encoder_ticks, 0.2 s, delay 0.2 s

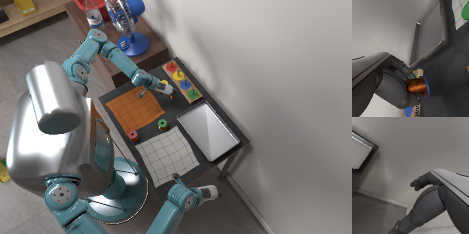R joints 75 56 -67 109 55 -73 46, 542 -256 211, 0 0 -100, 99 10 0, 96, tips 15 -12 123, 21 106 124, 4 106 125. L joints 30 73 -57 121 3 -40 48, 468 330 72, 37 23 -90, -85 47 -23, 34, tips 16 -22 124, 22 -69 125, 4 -73 125. Torso joints 325. Base. Camera 419 -421 1250, 4 46 -89, 99 -12 -2
2905,2685,1291,3293,2669,1220,2576,96,15,-12,123,21,106,124,4,106,125,2386,2878,1403,3423,2084,1594,2590,34,16,-22,124,22,-69,125,4,-73,125,325,0,0,2048

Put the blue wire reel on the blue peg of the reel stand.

2905,2685,1291,3293,2669,1220,2576,96,15,-12,123,21,106,124,4,106,125,2402,2870,1366,3443,2019,1559,2444,19,17,-47,117,20,-55,121,5,-64,123,325,0,0,2048
